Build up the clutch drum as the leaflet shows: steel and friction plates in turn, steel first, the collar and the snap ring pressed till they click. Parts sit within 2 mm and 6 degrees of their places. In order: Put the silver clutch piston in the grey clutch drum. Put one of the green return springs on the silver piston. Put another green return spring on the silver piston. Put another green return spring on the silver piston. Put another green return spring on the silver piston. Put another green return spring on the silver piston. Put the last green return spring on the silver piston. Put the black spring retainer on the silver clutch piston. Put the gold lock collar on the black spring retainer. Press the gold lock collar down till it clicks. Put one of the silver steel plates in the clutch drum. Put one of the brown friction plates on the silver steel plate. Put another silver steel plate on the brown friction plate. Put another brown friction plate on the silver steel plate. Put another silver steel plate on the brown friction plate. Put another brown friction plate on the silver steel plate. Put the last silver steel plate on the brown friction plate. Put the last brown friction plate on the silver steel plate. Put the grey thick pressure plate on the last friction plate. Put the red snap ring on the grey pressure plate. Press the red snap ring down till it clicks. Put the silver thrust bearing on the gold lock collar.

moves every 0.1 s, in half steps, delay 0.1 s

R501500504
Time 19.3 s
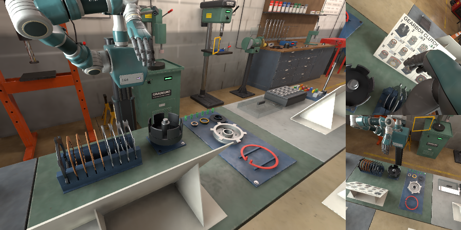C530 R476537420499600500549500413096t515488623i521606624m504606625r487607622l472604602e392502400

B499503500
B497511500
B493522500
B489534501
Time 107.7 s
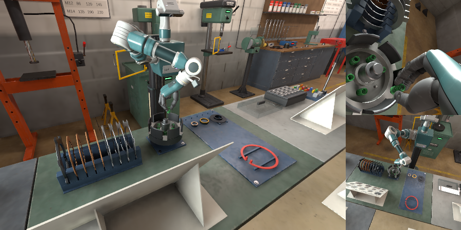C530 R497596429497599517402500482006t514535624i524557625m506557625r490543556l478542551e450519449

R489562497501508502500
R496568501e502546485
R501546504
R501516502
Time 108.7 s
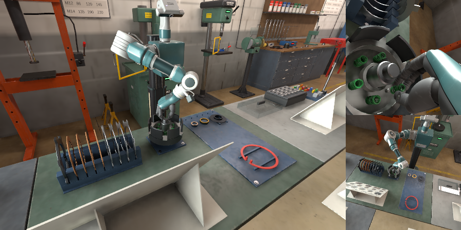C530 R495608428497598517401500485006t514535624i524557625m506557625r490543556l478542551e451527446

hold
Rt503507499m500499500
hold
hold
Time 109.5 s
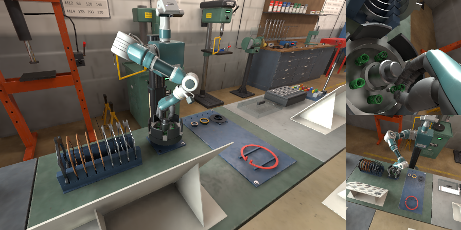C530 R495611428497598518401500485006t515536625i524557625m506557625r490543556l478542551e451529445

R501514504
hold
Rt502508497i498495498m500497499
Rt502509497
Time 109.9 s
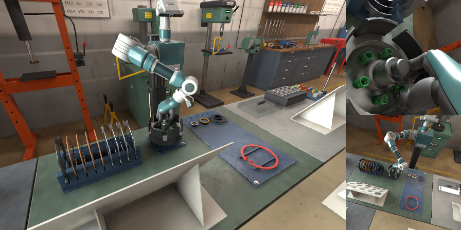C530 R495613428497598517401500485006t515536625i524556625m506557625r490543556l478542551e452530445

Rt501507498
Rt500502500i500498500m500499500
Rt500499500i501500500m500501500
Rt500499500i501502500m500502500
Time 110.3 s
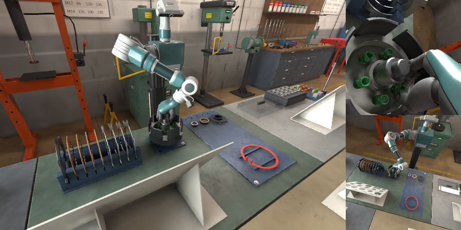C530 R495613428497598517401500485007t515534625i524557625m506557625r490543556l478542551e452530445

Rt500498500i500503500m500503500
Rt500498500i500503500m500503500
Rt500495500i500507500m500506500r500499501l500499501
Rt500496500i500507500r500497503l500500503
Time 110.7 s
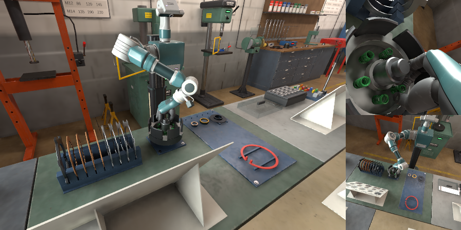C530 R495614428497598518401500485012t515532625i524559625m506560625r490543556l478542551e452530445

Ri500507500r500498506l500499503
Ri500503500r500499504l501498506
Ri500500501r500500503
Rr500500502l500500503
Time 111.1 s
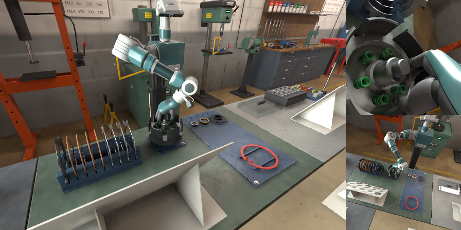C530 R495614428497598517401500485021t515529625i524566625m506564625r490540561l478540556e452530445

R501494502t500501500i500498500r500500502l500500502
R501468502r500500502
R501438504r500500502
R499406504r500500502l501500501
